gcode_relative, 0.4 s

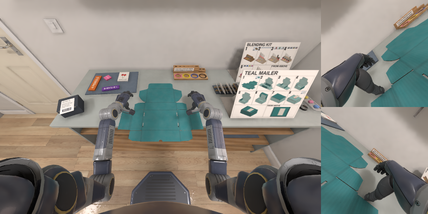R 594 -213 37, 45 6 -89, 88 13 46, 83, tips 15 -2 125, 21 96 126, 4 96 125, -12 97 122, -28 96 107. L 593 212 37, 45 -6 -89, -88 12 -45, 83, tips 15 2 125, 21 -96 126, 4 -96 125, -12 -97 122, -28 -96 107. Base. Head 0 52. Camera 107 0 608, 61 0 -79, 0 -100 0

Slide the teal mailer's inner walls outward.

T1 G91 G1 X-3.4 Y14.3 Z35.0 A-0.4 B1.3 C0.0 S89.5
T1 M100 (thumb) 0.1 0.4 0.2
T1 M100 (index) 0.0 1.5 0.0
T1 M100 (middle) 0.0 2.1 0.0
T1 M100 (little) 0.3 1.4 -0.8
T2 G91 G1 X11.8 Y1.6 Z30.1 A-3.5 B0.8 C-0.2 S89.2
T2 M100 (thumb) -0.2 -1.3 0.5
T2 M100 (ring) 0.1 -1.1 0.0
